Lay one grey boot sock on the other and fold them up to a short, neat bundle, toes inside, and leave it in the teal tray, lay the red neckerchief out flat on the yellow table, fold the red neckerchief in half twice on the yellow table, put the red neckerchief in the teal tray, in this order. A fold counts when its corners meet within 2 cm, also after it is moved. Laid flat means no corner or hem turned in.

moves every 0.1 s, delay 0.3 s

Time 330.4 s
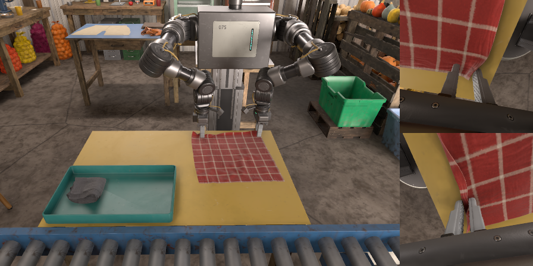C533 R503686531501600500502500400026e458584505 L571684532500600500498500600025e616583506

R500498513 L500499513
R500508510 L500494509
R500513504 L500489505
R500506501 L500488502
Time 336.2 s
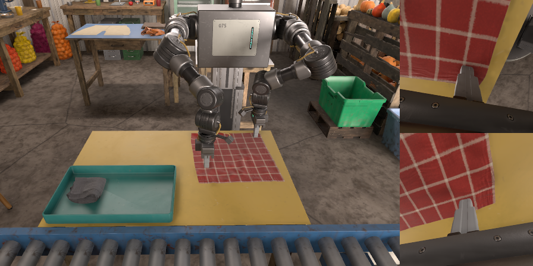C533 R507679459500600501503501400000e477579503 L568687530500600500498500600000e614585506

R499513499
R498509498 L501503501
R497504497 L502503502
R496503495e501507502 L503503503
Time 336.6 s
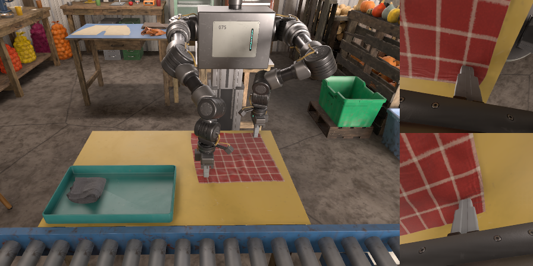C533 R506686456500600500503500400000e479586503 L568687530500600500498500600000e614585506

R495503494e502509501 L503503503
R495503494 L503503503
R496503495 L503503503
R497503497 L503503502
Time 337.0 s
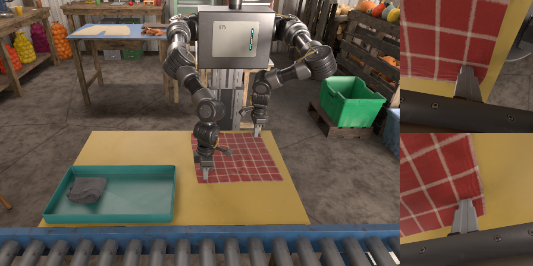C533 R505687455500600500503500400000e480588503 L568687531500600500498500600000e614586506

R499501499 L502501501
R499495500 L501495500
R500487500500500500510 L501487499501500500510
R500477501500500500507 L500472492500500500507e502470498
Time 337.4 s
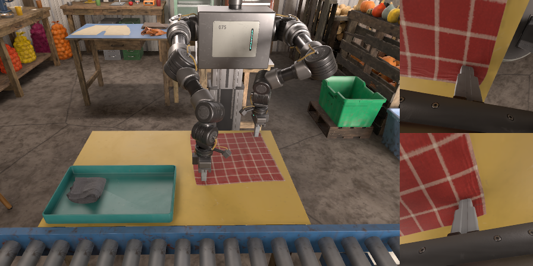C533 R504687453500600500503500400000e481588504 L569687532500600500498500600000e614586506

R501473502500500500512 L501461484500500500514
R501477503 L501460470
R502486503500500500519 L502469458500500500523
R502491502 L502476448
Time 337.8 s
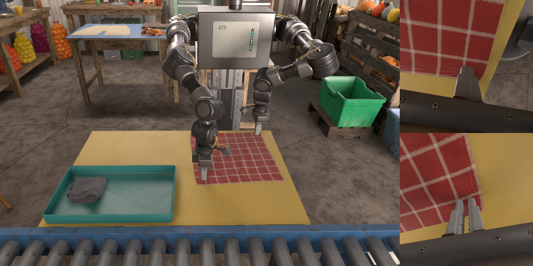C533 R504683453500600500503500400010e479585503 L569682531500600500498500600000e615581506

R502494501500500500509 L502482445500500500530
R502494503 L502487444
R502493504 L501491444
R503492504 L501495444e492493500
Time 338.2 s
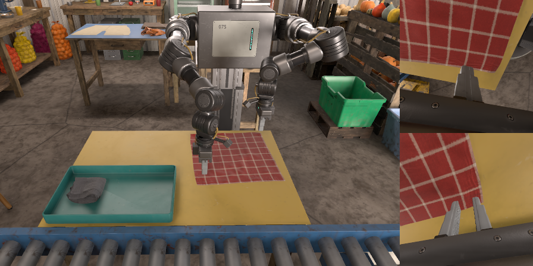C533 R504675454500600500503500400029e476578503 L570668513500600500498500600006e622566507

R503492503500500500505 L502498443500500500505e487496499
R502492503 L502501442e481504497
R502491503 L502503443e478509496
R502492503 L502507445e473511496
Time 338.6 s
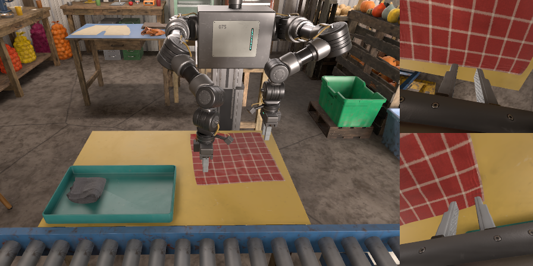C533 R505673455500600499503500400035e474577502 L571665491500600500498500600035e619563507

R502494503 L502509449
R501495502 L502508460
R501496502 L501506473
L500504486
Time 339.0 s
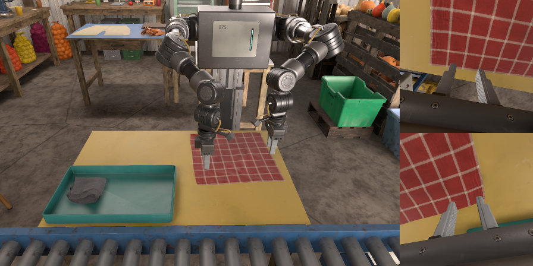C533 R506670456500600499503499400035e473574503 L571666469500600501498499600035e609567506

hold
hold
hold
hold
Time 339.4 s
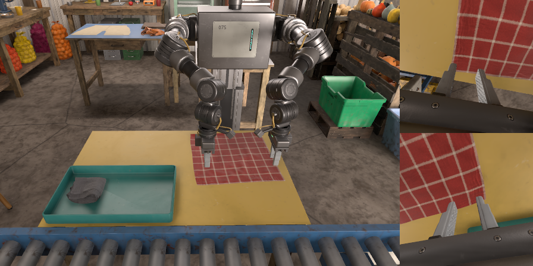C533 R507668457500600500503500400035e473573503 L572668459500600501498499600035e603571505

R497499496501501500475 L500500503
R495497493501501500473 L500501509500500500495
R495498493 L500502526
R497501495 L499503543500500500489
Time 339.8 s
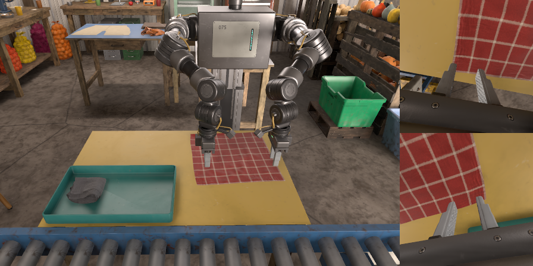C533 R507668457500600500503500400035e474573503 L572668460500600500498500600035e604570505

R498504497 L499503555
R499505499 L498504558500500500494
R499506499 L497505559500500500500
R499506499500500500494 L497506559500500500495
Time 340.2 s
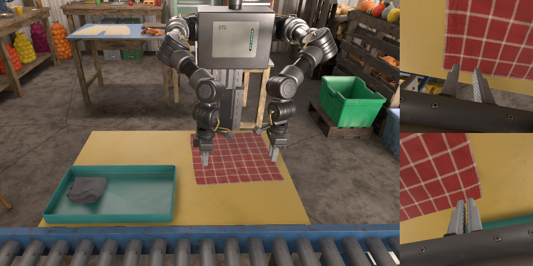C533 R505668454500600501502501400006e475574503 L571669471500600500498500600024e614568506

R499507499 L498507558
R499508500 L498508558501500500495
R499509500 L498509558
R499510500 L498510558500500500494e492511498
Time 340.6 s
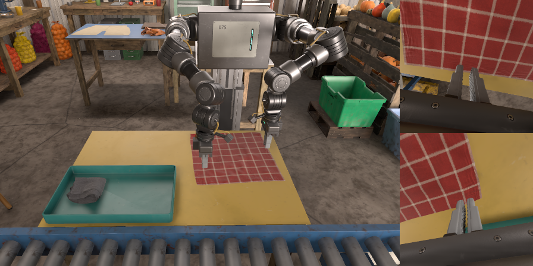C533 R504670454500600501502501400006e476576502 L570671494500600499498501600013e621569507

R500513499 L498512556e486513497
R500516500 L497515554
R500520501 L498519540
R500519499 L499518525
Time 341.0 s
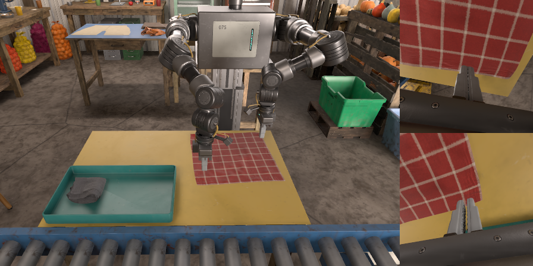C533 R504674454500600501502501400000e477578503 L570675516500600499498501600000e619573506

R500520500 L500519511
R500518500 L501518505
R500515500 L500516501
R500513500 L500513500
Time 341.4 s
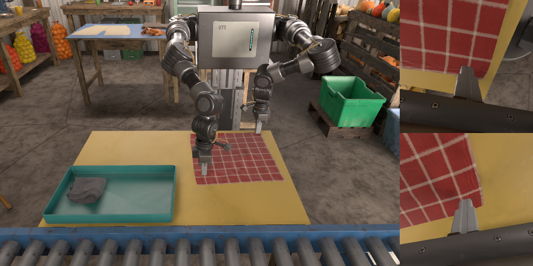C533 R504682454500600501502501400000e479585503 L569682530500600499498501600000e614582506

R499508499 L501508502
R498504498 L503505504
R497504496 L505505505
R496504496 L506505504
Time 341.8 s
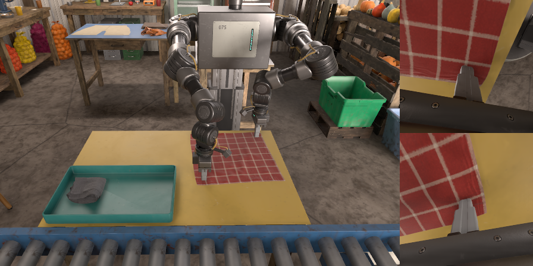C533 R504687453500600501502501400000e481588504 L569687531500600499498501600000e615586506

R497504497 L505505503
R498503499 L503504502
R499496499 L502498501
R499488499500500500510 L501489499501500500510
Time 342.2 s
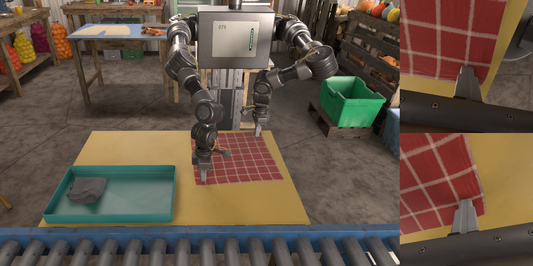C533 R503687453500600500502500400000e482589504 L570687532500600499498501600000e616586506

R499478500500500500507 L500473492500500500507
R500473502500500500514 L500460484500500500514e506459498
R501476503 L501460470e512456501
R501484503500500500519 L501467457500500500519
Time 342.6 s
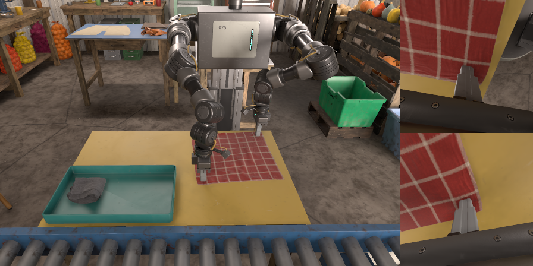C533 R503684452500600501502501400008e480586503 L571684532500600500498500600000e616582506

R503491503 L502476448
R503493502500500500506 L502481444500500500507
R502494504 L502486443
R502493505 L501490444
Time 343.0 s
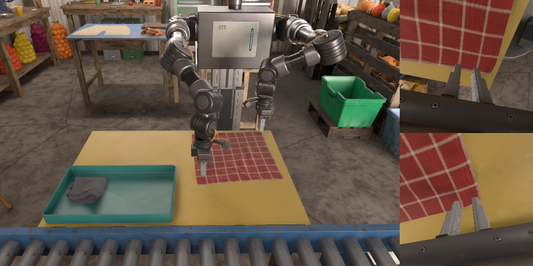C533 R503676453500600500502500400024e477580503 L571670520500600499498501600023e622568507

R502492505 L501494443
R503491504500500500505 L501498442500500500505e487498498
R503492503 L502502442e482500497
R503492503 L502504442
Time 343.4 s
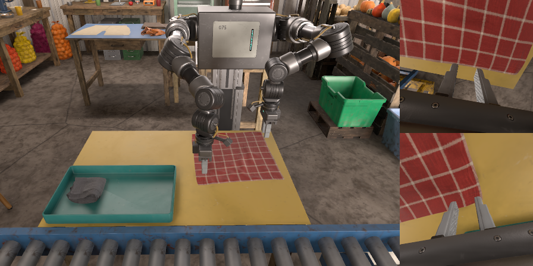C533 R504674455500600500502500400030e475577502 L572665498500600500498500600030e623564507

R501493504 L501506444
R501493504 L501507448
R501495503 L501507460
R501496502 L501507473
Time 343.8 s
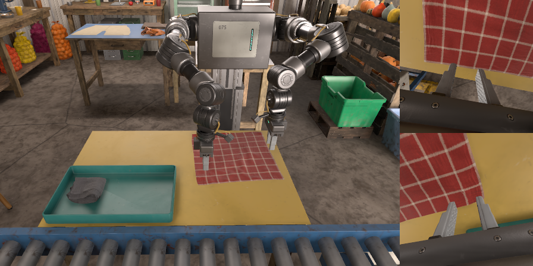C533 R505670456500600500502500400035e474574502 L573666475500600500498500600035e614566506

L500505486
R501499501 L500502495
hold
hold
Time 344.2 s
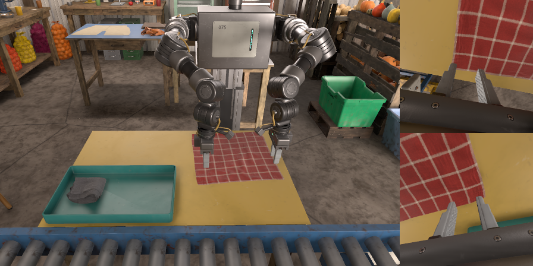C533 R506669457500600500502500400035e473573503 L573668460500600500498500600035e605570505

hold
R502505494501499500500 L501505498500498500500
R504511487501497500500 L502511495500497500500
R505522481501495500500 L502521493501495500500
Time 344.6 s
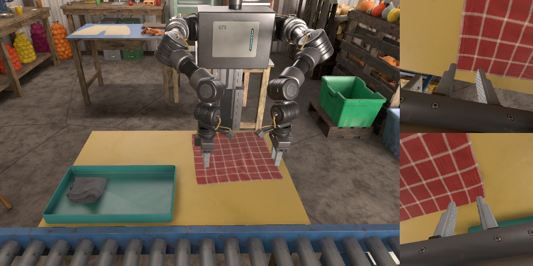C533 R506668457500600500502500400035e473573503 L573668460500600500498500600035e605571505

R505529479501495500500 L502528491501495500500
R505528485501496500500 L502529494501496500500e487531501
R503521493 L501523498e493524502
R501517499 L501518501e496518501
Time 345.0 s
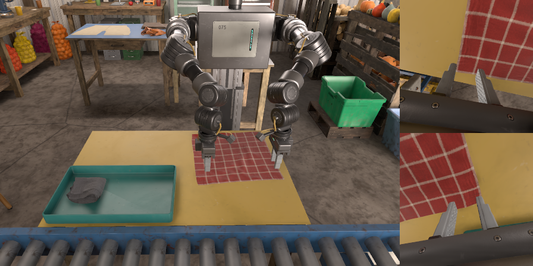C533 R507674452500600502506502400035e485582503 L573674458500600501493499600035e601577505

R499517501 L500516501
R499516500 L499515500
R499514499500500500495 L499514500500500500495
R500510501 L500509501
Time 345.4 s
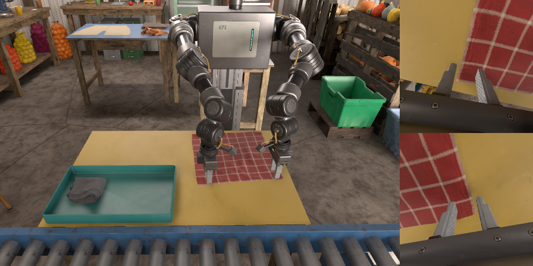C533 R508683449500600503509503400035e493591505 L574683457500600501490499600035e599586506

R500504503499500500489 L500503503500500500491
R500502505 L500502504
R500503504500500500494 L500502503500500500494
R499503503 L500502503
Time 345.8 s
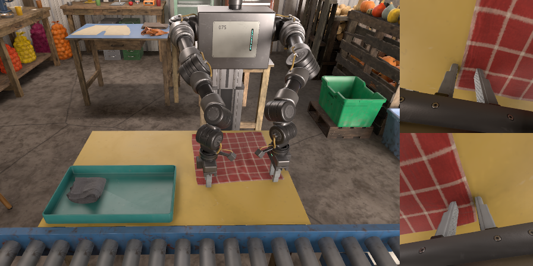C533 R508687449500600503509503400030e495594506 L574687457500600501491499600030e597588506

R500503503500500500494 L500502504500500500494
R500503504 L500503504
R500503504500500500496 L500503504500500500496
R499503505 L500503504
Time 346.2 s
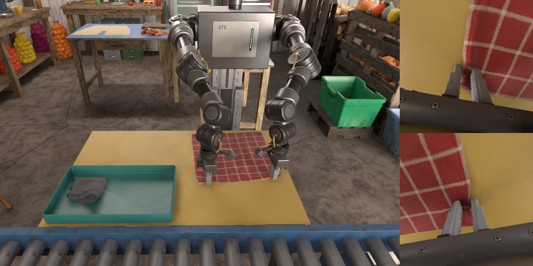C533 R508687451500600502509502400013e491592505 L574687458500600501491499600012e600587506

R499503505501500500495 L500503504500500500495
R499503505 L500503504
R499503504 L500503504
hold
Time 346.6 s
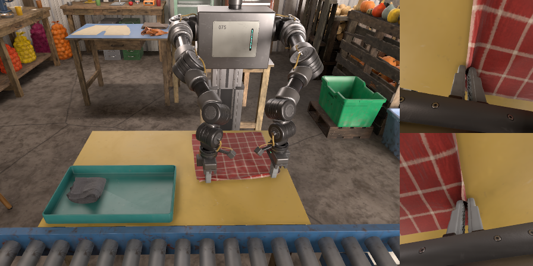C533 R508687452500600502509502400007e488591505 L573687460500600501491499600006e601587506

hold
hold
R499496503 L500496503
R499487506 L500487506
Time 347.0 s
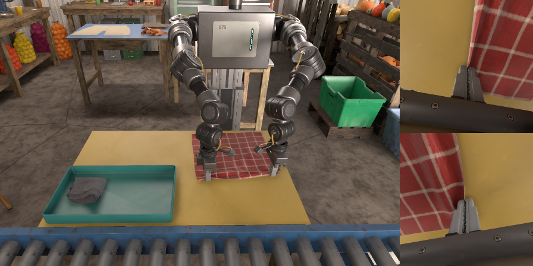C533 R508687453500600502509502400002e486590504 L573687461500600500491500600002e603586506

R499471512 L499471511
R498458519 L498458518
R497451526 L498451526
R497451532500500500500e458465501 L497452532
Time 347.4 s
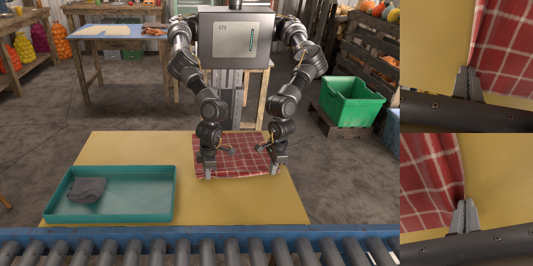C533 R508683455500600502509502400002e481584503 L573682463500600501491499600002e606582505

R497456537e460469504 L497457536
R496462541500500500500 L496463540
R495472546e469474507 L496473546
R494482552e472477508 L495483552
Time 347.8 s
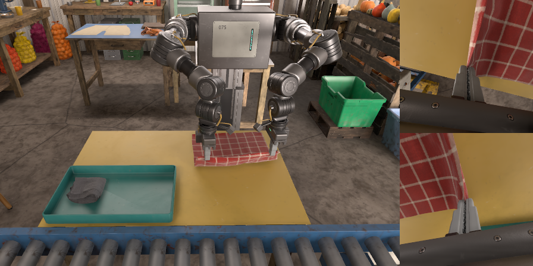C533 R507664467500600501509501400002e465570503 L572664474500600500491500600002e617568506

R494492556e477486507 L495492555500500500500
R494500558500500500500e480496506 L495501555
R495513555e486507503 L495514552
R495525551 L495526548
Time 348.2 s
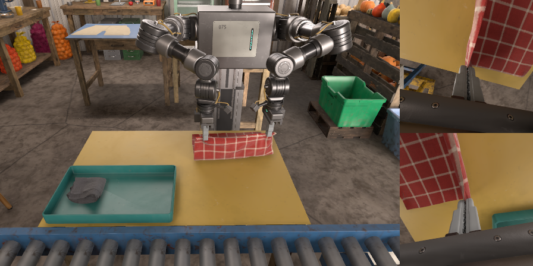C533 R505656486500600501509501400002e453561506 L570656493500600500491500600002e624562508

R496534545 L496535544
R496538542 L496538541500500500500
R497537537 L497537536
R497532532 L497532530
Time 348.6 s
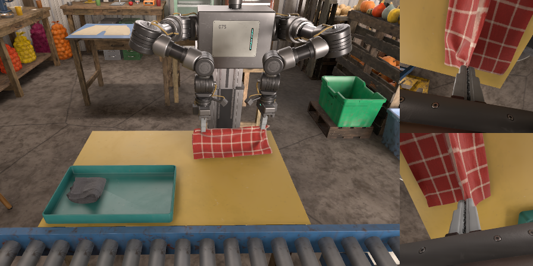C533 R503664506500600500509500400002e449567507 L568664512500600500491500600002e622569507

R498526525 L498526524
R498521520e501524501 L498521519
R499517514e501520501 L499517514
R499512510e499515501 L499513510
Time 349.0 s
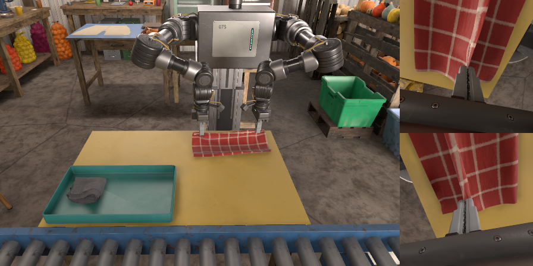C533 R502677518500600501509501400002e450578506 L567677524500600500491500600002e618581506

R499507505
L500502502
hold
hold
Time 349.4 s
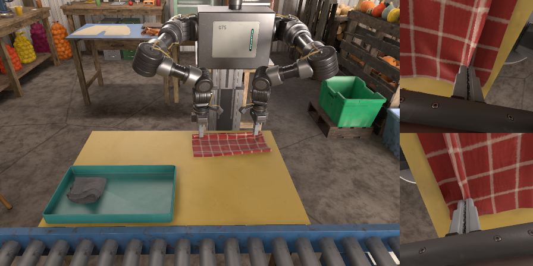C533 R501682523500600501509501400002e450585507 L567682529500600500491500600002e616586506

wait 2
L500500504
R500500501500500500510 L499500508500500500510
R500500502 L499500508
R500500503500500500520 L500500505500500500520
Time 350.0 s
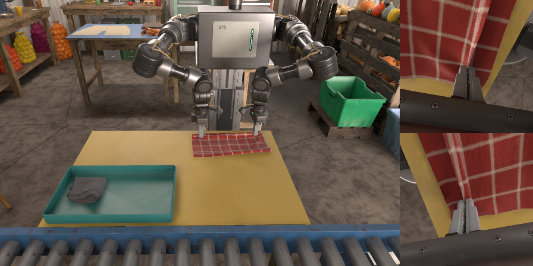C533 R501682523500600501509501400002e449585507 L567682529500600500491500600002e616586506

R500498504 L500499504
R500496505 L500497505
R500492504 L500492504
R500489500 L500488500
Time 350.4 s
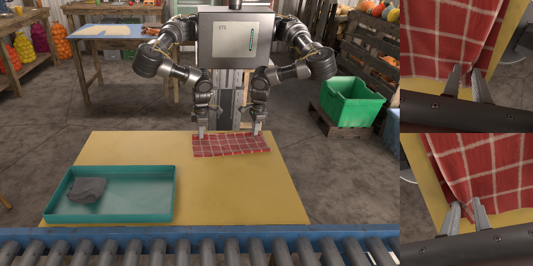C533 R501682524500600501509501400022e450585507 L566682532500600500491500600022e615587506

R502490487502500500500 L500490486502500500500
R504495474504500501494 L500496472504500500494
R506502466505500501500 L501502465505500500500
R506508469505500500500 L501507468505500500500e510497501
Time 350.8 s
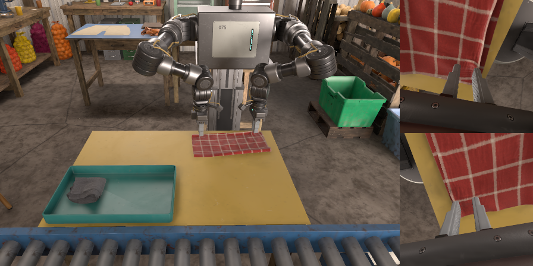C533 R501678523500600501509501400022e449582506 L566679531500600500491500600022e615584506

R503513481 L500512480
R500517493 L500517492
R499517500 L500518500
R500515501499500501512 L500515501500500500512
